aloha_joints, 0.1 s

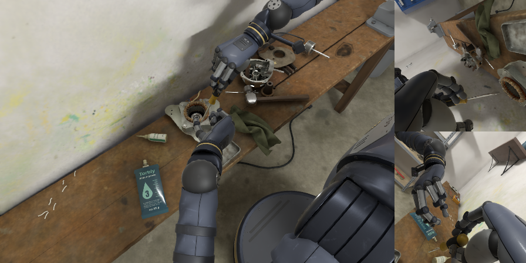R joints 106 32 -121 107 5 16 78, 464 56 244, 10 48 -87, -6 88 47, 14, tips 16 32 124, 23 59 125, 7 62 126, -10 43 56, -22 41 51. L joints -6 56 -12 140 66 -36 -100, 429 142 208, 92 -25 -31, 32 93 19, 34, tips 15 -22 125, 24 -71 125, 7 -71 125, -10 -40 66, -21 -39 60. Torso joints 625. Base. Camera 137 405 783, 41 -33 -85, -66 -75 -3
[-0.103, 0.977, -0.215, 2.444, 1.144, -0.630, -1.744, 0.35, 0.015, -0.022, 0.125, 0.024, -0.071, 0.125, 0.007, -0.071, 0.125, -0.010, -0.040, 0.066, -0.021, -0.039, 0.060, 1.851, 0.564, -2.109, 1.876, 0.084, 0.275, 1.356, 0.14, 0.016, 0.032, 0.124, 0.023, 0.059, 0.125, 0.007, 0.062, 0.126, -0.010, 0.043, 0.056, -0.022, 0.041, 0.051, 0.625, 0.000, 0.000, 0.000]

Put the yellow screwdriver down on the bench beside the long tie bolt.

[-0.051, 0.931, -0.302, 2.476, 1.003, -0.662, -1.809, 0.35, 0.015, -0.022, 0.124, 0.024, -0.071, 0.125, 0.006, -0.071, 0.125, -0.010, -0.040, 0.066, -0.021, -0.039, 0.060, 1.841, 0.552, -2.100, 1.825, 0.056, 0.387, 1.320, 0.00, 0.015, 0.040, 0.122, 0.023, 0.057, 0.124, 0.007, 0.056, 0.123, -0.011, 0.042, 0.056, -0.021, 0.041, 0.051, 0.625, 0.000, 0.000, 0.000]
